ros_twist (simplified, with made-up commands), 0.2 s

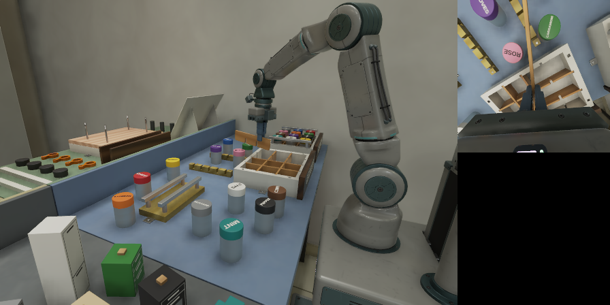R 435 -218 138, 0 1 -100, -46 -89 -1, 5. Base. Camera 181 673 363, 38 -87 -30, -91 -41 2

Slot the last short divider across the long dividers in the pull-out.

twist: {linear: {x: -0.188, y: -0.055, z: -0.003}, angular: {x: 0.00, y: 0.00, z: 0.72}}
gripper: {position: 0.000}
cmd_vel: {linear: {x: 0.000, y: 0.000}, angular: {z: 0.00}}
